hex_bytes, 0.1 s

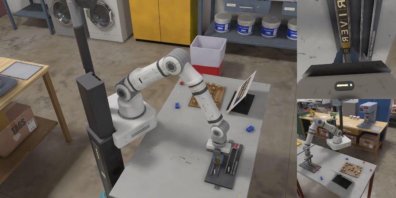R 247 1207 1013, 1 100 0, 91 -1 -41, 21. Base. Camera 1244, -5 61 79, 100 9 0

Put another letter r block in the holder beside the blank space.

800800800800800800B70800800800
